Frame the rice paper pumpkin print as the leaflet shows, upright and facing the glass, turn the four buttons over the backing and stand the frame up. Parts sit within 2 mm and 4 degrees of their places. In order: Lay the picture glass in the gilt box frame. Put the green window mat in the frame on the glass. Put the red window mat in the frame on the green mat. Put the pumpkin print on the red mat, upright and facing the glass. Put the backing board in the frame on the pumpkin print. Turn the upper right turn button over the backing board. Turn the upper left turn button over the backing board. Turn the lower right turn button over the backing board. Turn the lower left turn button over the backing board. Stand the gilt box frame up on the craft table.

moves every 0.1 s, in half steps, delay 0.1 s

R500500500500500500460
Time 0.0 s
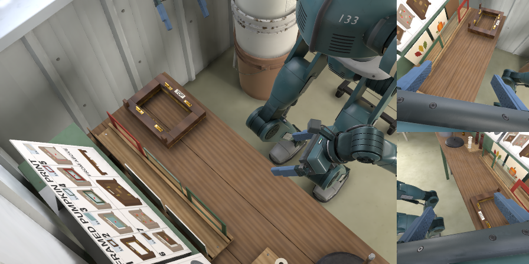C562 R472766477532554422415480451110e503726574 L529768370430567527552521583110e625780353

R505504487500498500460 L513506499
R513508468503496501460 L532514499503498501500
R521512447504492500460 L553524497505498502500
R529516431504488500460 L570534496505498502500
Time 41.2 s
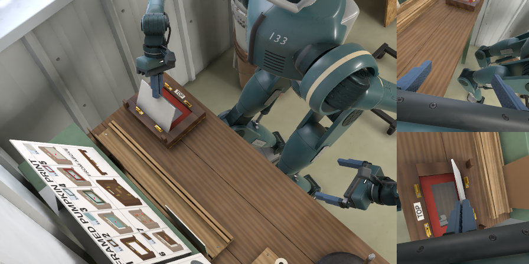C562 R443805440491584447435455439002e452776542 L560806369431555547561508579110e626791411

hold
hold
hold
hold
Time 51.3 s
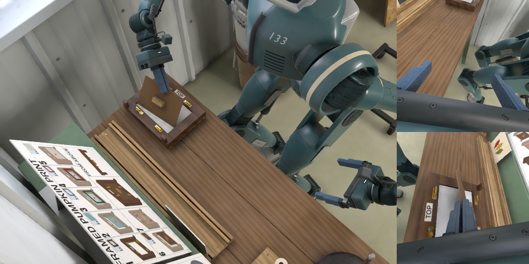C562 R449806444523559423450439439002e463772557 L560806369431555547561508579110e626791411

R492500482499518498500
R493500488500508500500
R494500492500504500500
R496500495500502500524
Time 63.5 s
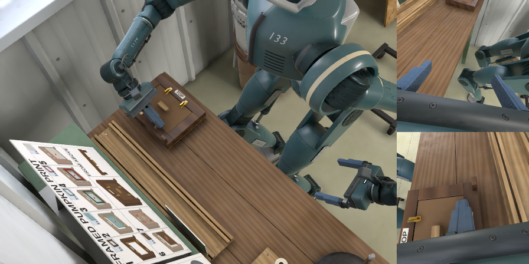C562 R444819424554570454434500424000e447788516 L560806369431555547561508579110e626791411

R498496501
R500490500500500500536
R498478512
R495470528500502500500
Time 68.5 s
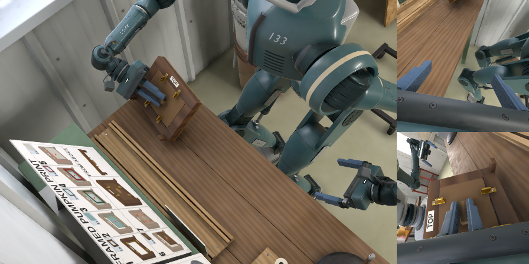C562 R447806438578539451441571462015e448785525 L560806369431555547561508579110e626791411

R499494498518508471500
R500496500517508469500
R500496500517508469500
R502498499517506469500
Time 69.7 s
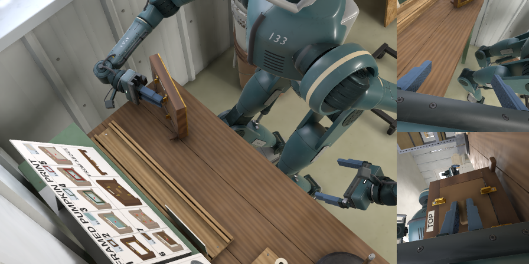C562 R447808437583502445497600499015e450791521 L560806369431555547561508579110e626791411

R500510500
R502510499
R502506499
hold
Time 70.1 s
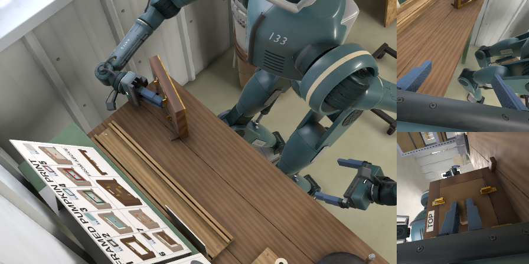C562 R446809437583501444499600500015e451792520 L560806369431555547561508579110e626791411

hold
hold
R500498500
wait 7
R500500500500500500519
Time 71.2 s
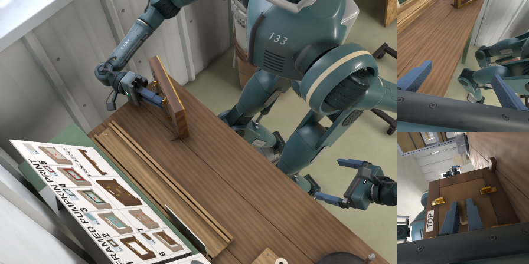C562 R446809437583501444499600500015e451792520 L560806369431555547561508579110e626791411

hold
hold
hold
R498500501
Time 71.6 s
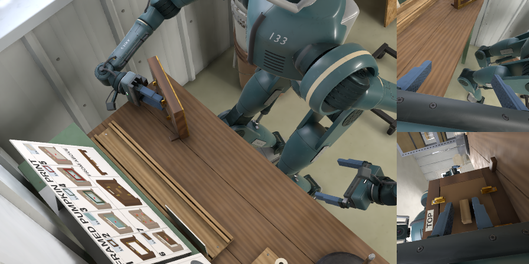C562 R446809437583501444499600500034e451792520 L560806369431555547561508579110e626791411

R491502508
R479502518
R467494525
R462482527
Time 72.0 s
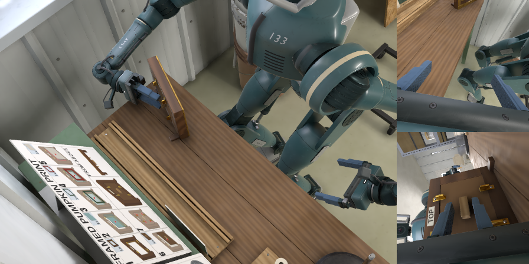C562 R442809440583501444499600500034e450791520 L560806369431555547561508579110e626791411

R466456523
R474430516
R481414512
R485412511
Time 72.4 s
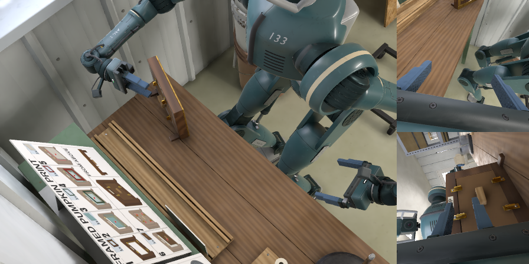C562 R436796444583501444499600500034e447785523 L560806369431555547561508579110e626791411

R488426507
R493450505
R497476503
hold
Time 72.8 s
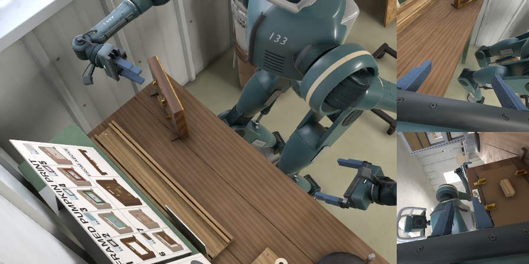C562 R435784446583501444499600500034e446781525 L560806369431555547561508579110e626791411

R500500500
hold
hold
hold
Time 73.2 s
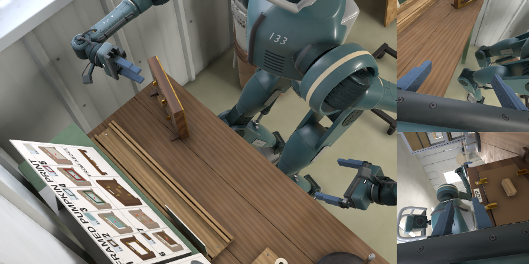C562 R435784446583501444499600500034e446781525 L560806369431555547561508579110e626791411

hold
hold
hold
hold
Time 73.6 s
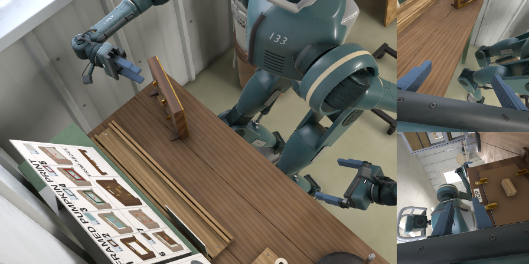C562 R435784446583501444499600500034e446781525 L560806369431555547561508579110e626791411

done
